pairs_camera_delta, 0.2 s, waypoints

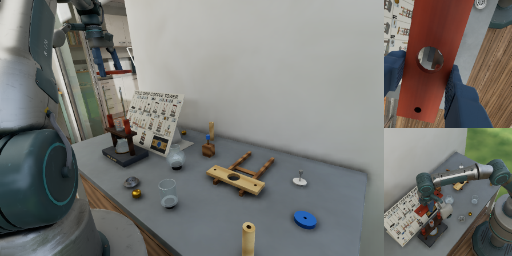R -360 -222 802, 11 94 31, -67 30 -67, 57. Base. Camera 423, -7 -94 -34

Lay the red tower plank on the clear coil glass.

position x=-21 y=+24 z=+14 rotation rx=+0.1 ry=-0.2 rz=+0.3 grip=-9 | base forward=+0 left=+0 turn_left=+0.0
